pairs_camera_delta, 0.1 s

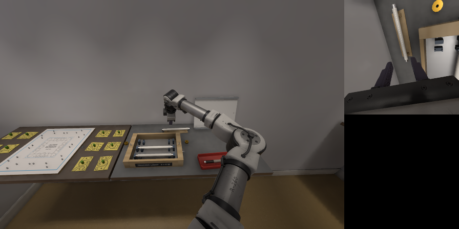R -11 35 763, -3 53 85, 6 85 -53, 44. Base. Camera 590, 0 -84 -54

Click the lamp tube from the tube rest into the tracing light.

position x=+6 y=+13 z=+17 grip=-20 | base forward=+0 left=+0 turn_left=+0.0
